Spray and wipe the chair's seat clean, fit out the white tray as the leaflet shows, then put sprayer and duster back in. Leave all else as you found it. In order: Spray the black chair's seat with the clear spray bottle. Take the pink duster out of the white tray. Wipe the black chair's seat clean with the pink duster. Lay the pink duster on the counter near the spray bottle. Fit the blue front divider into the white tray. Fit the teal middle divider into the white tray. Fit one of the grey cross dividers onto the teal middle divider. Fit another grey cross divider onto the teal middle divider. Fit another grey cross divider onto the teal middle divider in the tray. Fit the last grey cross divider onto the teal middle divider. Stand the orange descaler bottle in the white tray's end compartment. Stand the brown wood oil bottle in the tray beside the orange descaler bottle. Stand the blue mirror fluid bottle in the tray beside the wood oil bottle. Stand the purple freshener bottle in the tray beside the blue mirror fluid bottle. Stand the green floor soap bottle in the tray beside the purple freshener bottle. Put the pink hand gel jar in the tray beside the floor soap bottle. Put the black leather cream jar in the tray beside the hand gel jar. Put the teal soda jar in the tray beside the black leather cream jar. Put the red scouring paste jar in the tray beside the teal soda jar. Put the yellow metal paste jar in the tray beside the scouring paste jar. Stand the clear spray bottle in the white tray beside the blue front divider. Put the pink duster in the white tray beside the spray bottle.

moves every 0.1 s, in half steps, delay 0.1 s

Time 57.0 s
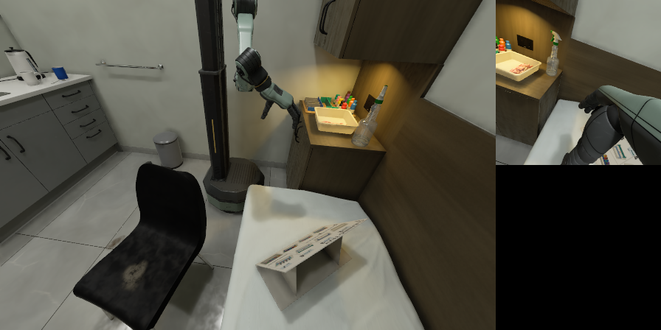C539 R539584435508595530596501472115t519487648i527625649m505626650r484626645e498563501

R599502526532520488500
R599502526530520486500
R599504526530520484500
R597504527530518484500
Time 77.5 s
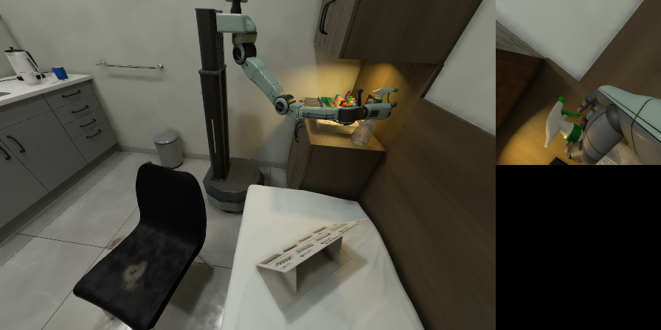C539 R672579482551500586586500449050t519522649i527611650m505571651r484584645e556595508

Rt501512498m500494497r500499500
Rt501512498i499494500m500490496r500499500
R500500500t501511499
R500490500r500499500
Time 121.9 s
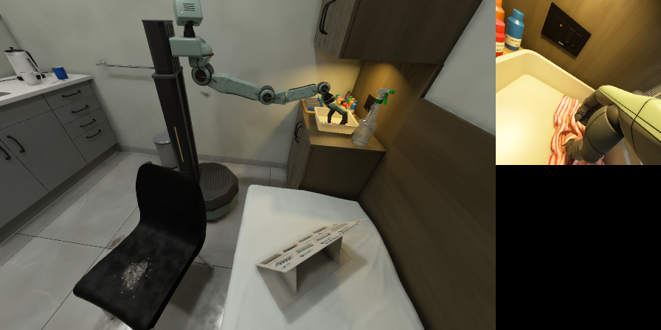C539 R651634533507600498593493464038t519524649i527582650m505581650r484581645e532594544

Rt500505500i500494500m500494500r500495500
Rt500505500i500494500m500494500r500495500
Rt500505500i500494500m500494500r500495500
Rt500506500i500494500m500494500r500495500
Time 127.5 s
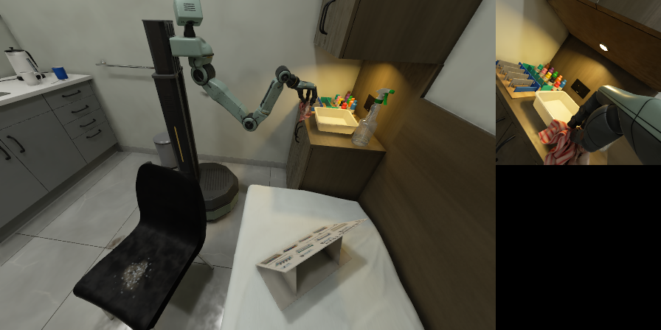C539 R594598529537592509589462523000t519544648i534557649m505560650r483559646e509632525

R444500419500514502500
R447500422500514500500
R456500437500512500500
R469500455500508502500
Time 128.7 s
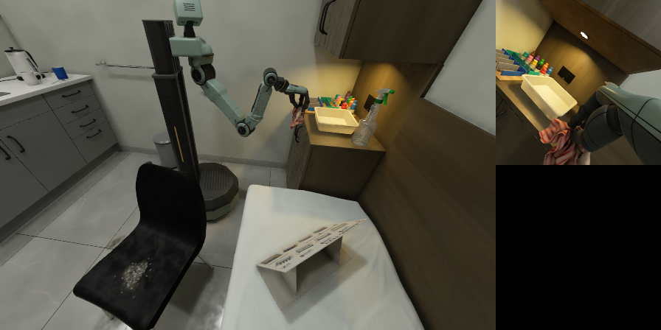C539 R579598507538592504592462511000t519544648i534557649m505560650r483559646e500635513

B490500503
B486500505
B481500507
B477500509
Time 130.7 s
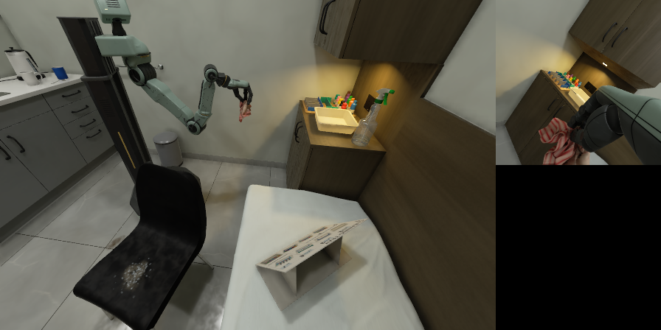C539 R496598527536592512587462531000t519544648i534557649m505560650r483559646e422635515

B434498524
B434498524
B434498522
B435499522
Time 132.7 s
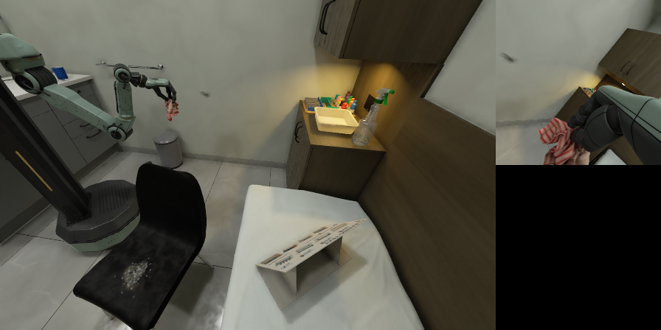C539 R386598521531593522575462554000t519544648i534557649m505560650r483559646e316635488

B486500507
B490500505
B495500504
B499500501
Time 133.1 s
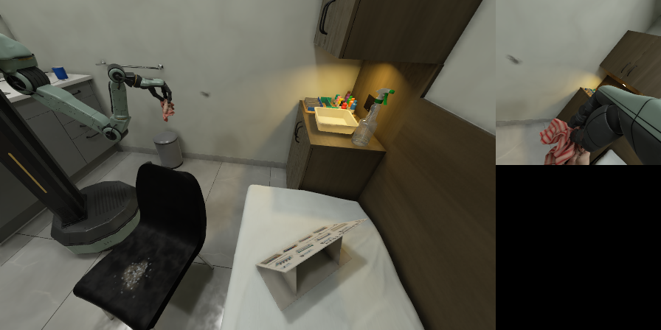C539 R380598521530593522574462555000t519544648i534557649m505560650r483559646e310635486

B501500497
B503500491
B505500484
B506500478
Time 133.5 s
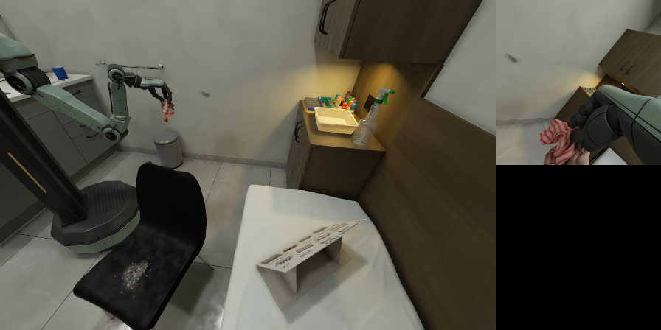C539 R382598518531593522575462554000t519544648i534557649m505560650r483559646e311635485

R502500498 B508499473
B509499469
B510499465
B512499460
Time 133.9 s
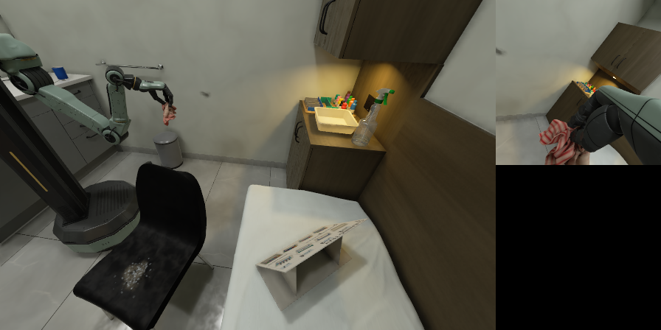C539 R389598505532593519580462547000t519544648i534557649m505560650r483559646e314635479

B514499454
B514499451
R502500498 B515499447
B516499443
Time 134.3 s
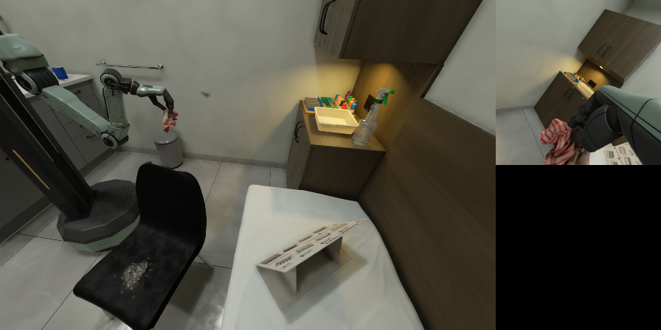C539 R397598483535593514586462535000t519544648i534557649m505560650r483559646e319635469

B517499441
B518499438
B518499436
B519498433
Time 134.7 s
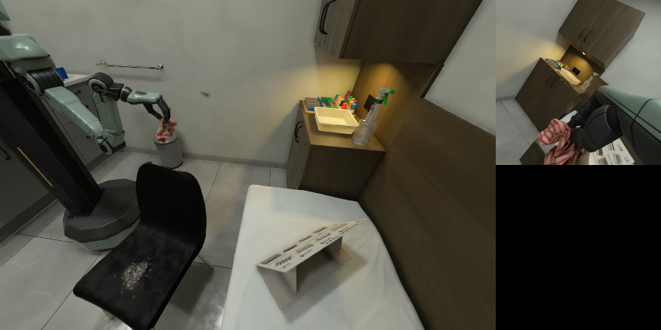C539 R403598453537593507591462518000t518545648i534557649m505560650r483559646e324635454

B519498433
B519498433
Rt504528489 B519498433
B520498432
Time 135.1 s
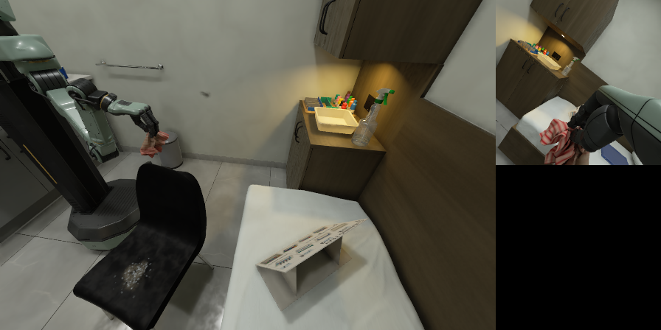C539 R402598419538593499593462498000t518545648i534557649m505560650r483559646e325635436

B519498433
B519498434
B518498436
B518498438
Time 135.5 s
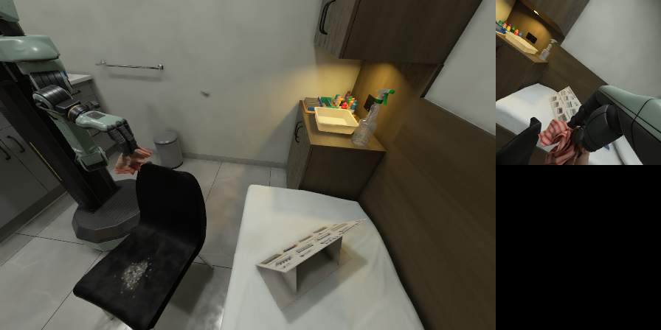C539 R394598386537593492590462479000t518545648i534557649m505560651r483559646e323635419

B517498440
B516498443
B515498446
B514498450
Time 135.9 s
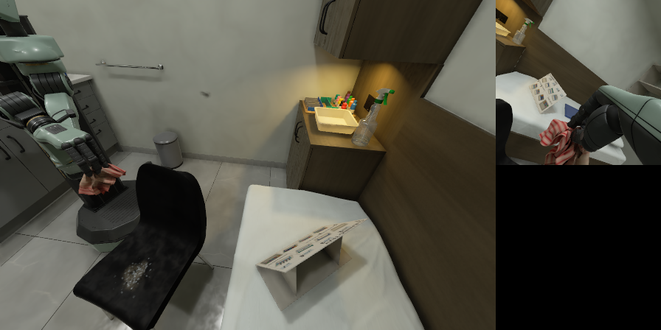C539 R382598358534593485585462463000t518545648i534557649m505560651r483559646e318635404

B513499455
R500500502 B512499458
B510499462
B509499466
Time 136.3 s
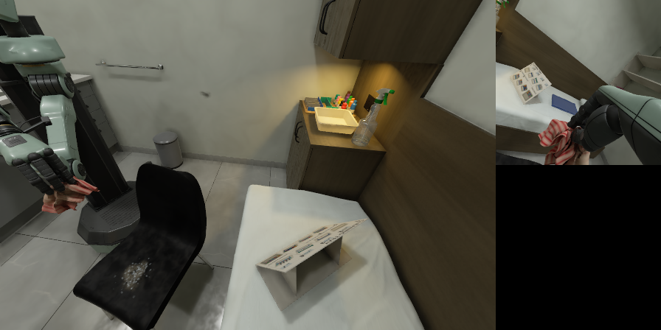C539 R370598340532593480579462451000t518545648i534557649m505560651r483559646e312635394

B507499471
B506499477
R502500502 B505499482
B503499487
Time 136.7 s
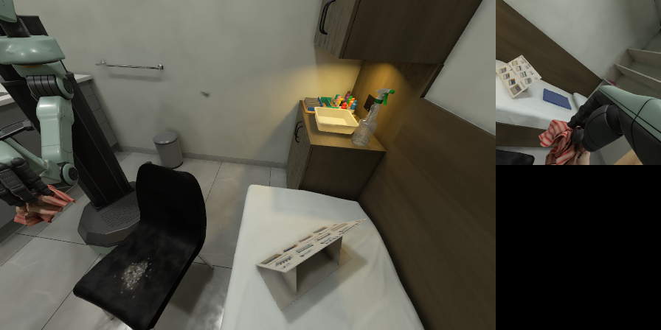C539 R361598330530593478575462445000t518545648i534557649m505561651r483559646e308635388

R502500502 B501499492
hold
hold
hold
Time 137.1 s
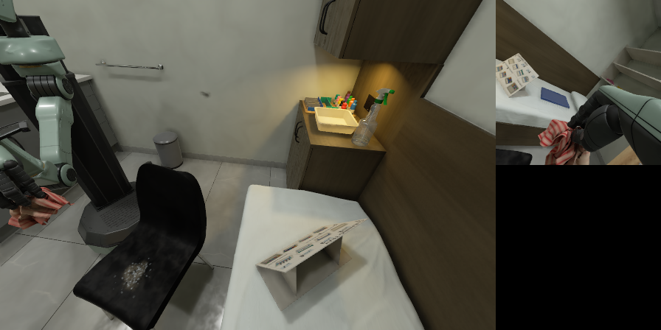C539 R360598329530593477574462444000t518545648i534557649m505561651r483559646e307635387

hold
hold
hold
hold
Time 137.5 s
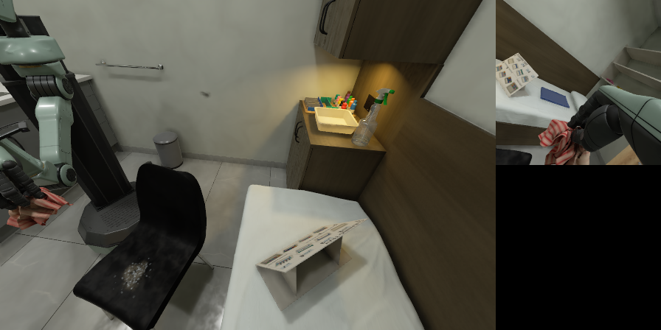C539 R359598328530593477574462444000t518545648i534557649m505561651r483559646e307635387

B500500500
hold
hold
hold
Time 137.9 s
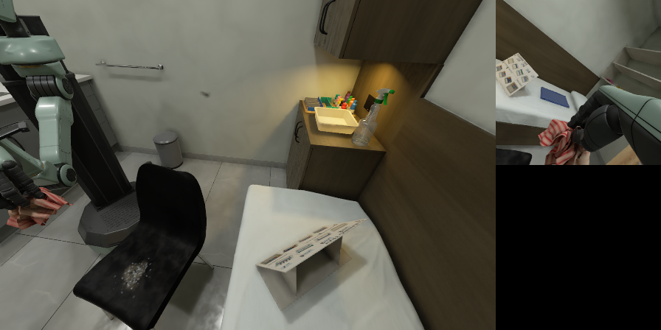C539 R359598328530593477574462444000t518545648i534557649m505561651r483559646e307635387

hold
hold
hold
hold
R498528500502498502500
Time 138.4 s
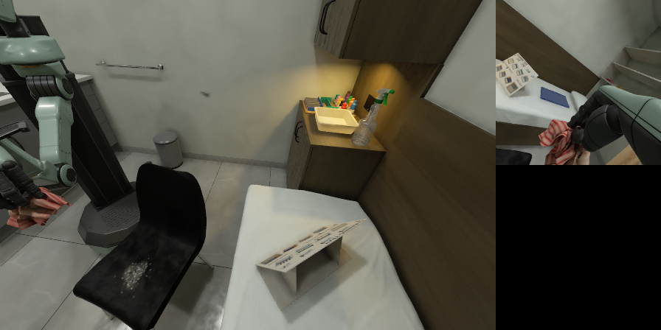C539 R359598328530593477574462444000t518545648i534557649m505561651r483559646e307635387

R498562498503496504500
R496590499503496507500
R496608499506494509500
R496618499508494509500
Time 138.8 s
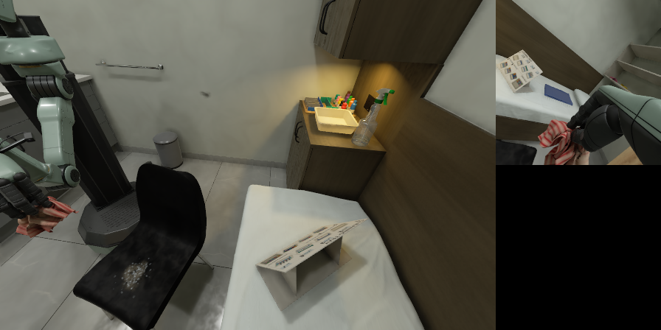C539 R359610328527594480576466445000t518545648i534557649m505561651r483559646e304641392

R494620499506494509500
R494618499506494509500
R494618499506494509500
R493618497506492509500
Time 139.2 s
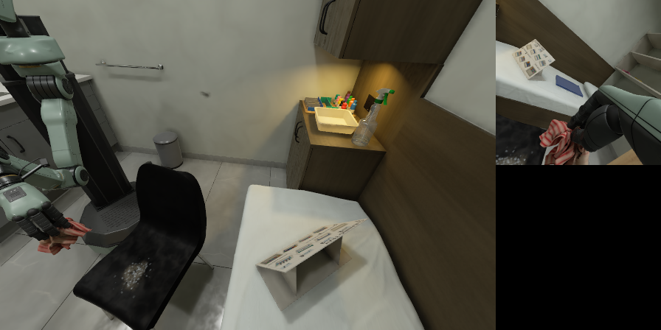C539 R357636328522597486581474447000t518545648i534557649m505560651r483559646e300651404

R493618497506492509500
R496618499504494509500
R496618499504494509500
R494618499504494509500
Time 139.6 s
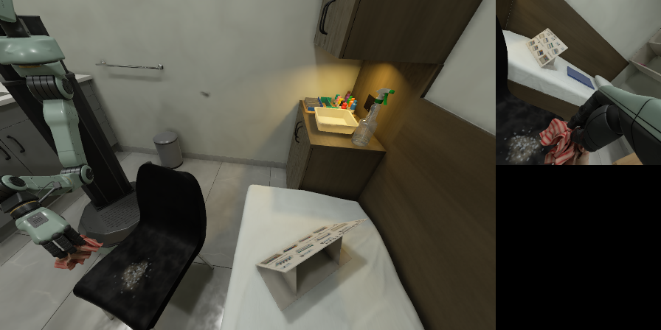C539 R356663328515598491585482451000t518545648i534557649m505560651r483559646e297657413

R494618499504496509500
R496616499504496509500
R496616501503494507500
R498606500501496504500
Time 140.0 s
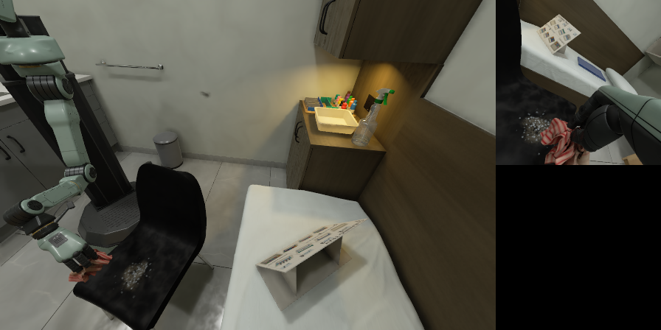C539 R354689328508600496588491454000t518545648i534557649m505560651r483559646e296659418

R498594498500500502500
R500582500
R500576500
R500572500498500500500
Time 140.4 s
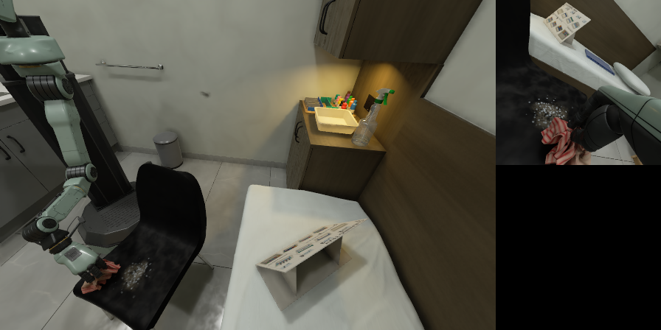C539 R354711328506600498589493455000t518545648i534557649m505560651r483559646e295660420

R500570500
R500562500
R500552500
R500530500
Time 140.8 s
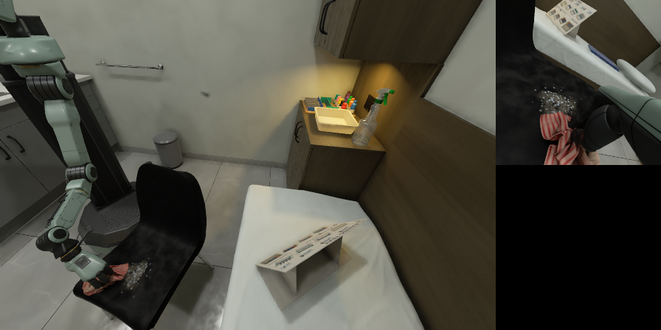C539 R354727328506600497589493456000t518545648i534557649m505560651r483559646e296660420

hold
R500500500
hold
R503502506
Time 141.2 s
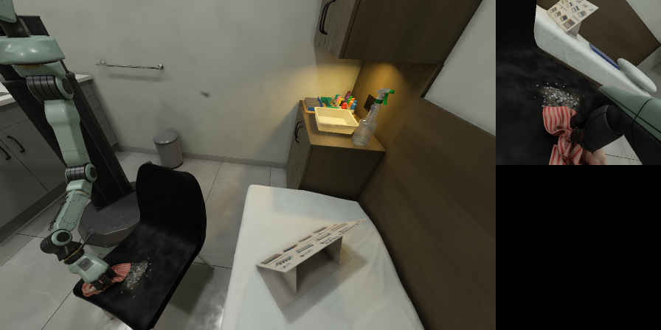C539 R354731328506600497589493456000t518545648i534557649m505560651r483559646e296660419

R517504536
R533508569
R540510582
R540508584
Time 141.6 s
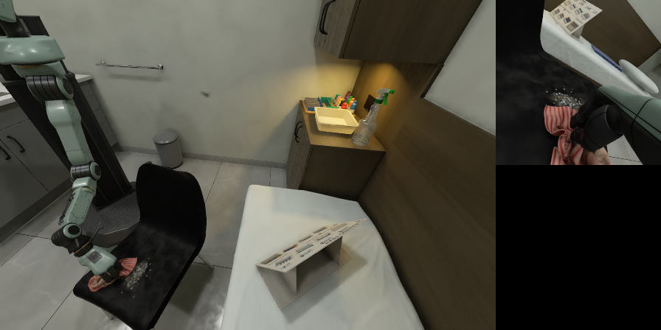C539 R359731337506600496589493455000t518545648i534557649m505560651r483559646e296662426

R540508584
R536508571
R510508510
R483508444
